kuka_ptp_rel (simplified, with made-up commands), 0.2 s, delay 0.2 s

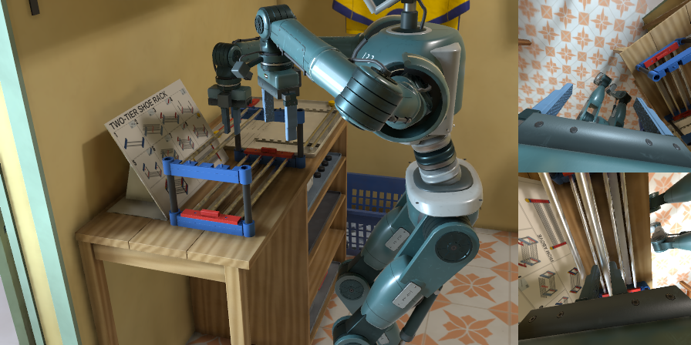R joints 85 28 -80 92 86 -98 -14, 484 -103 196, 0 0 -100, -98 22 0, 19. L joints 146 70 -113 126 -57 103 -95, 300 280 352, -1 0 -100, 48 -88 0, 110. Torso joints 379. Base. Camera 146 1434 784, 16 -89 -42, -99 -15 -5

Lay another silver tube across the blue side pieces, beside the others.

R: PTP_REL {A1 -0.14, A2 7.79, A3 1.76, A4 6.18, A5 1.58, A6 -1.39, A7 -1.49}
